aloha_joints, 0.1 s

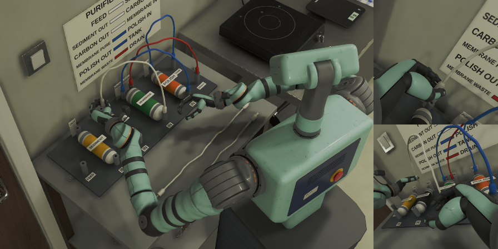R joints 48 39 -69 102 7 -16 137, 453 60 119, -12 93 -34, 99 13 0, 25, tips 13 20 104, 18 58 105, 3 58 105. L joints 23 29 -12 91 0 -36 135, 636 275 148, 79 -57 -22, -58 -82 1, 10, tips 12 -29 104, 17 -51 105, 3 -51 105. Torso joints 311. Base. Camera -406 698 1411, 50 -37 -78, -58 -81 2
[0.394, 0.511, -0.218, 1.594, -0.008, -0.625, 2.348, 0.12, 0.012, -0.029, 0.104, 0.017, -0.051, 0.105, 0.003, -0.051, 0.105, 0.846, 0.684, -1.199, 1.784, 0.114, -0.283, 2.397, 0.31, 0.013, 0.020, 0.104, 0.018, 0.058, 0.105, 0.003, 0.058, 0.105, 0.311, 0.000, 0.000, 0.000]

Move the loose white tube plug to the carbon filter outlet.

[0.473, 0.411, -0.178, 1.439, -0.175, -0.544, 2.385, 0.00, 0.013, -0.041, 0.100, 0.017, -0.044, 0.102, 0.003, -0.045, 0.102, 0.841, 0.684, -1.195, 1.790, 0.114, -0.291, 2.399, 0.31, 0.013, 0.020, 0.104, 0.018, 0.058, 0.105, 0.003, 0.059, 0.105, 0.311, 0.000, 0.000, 0.000]
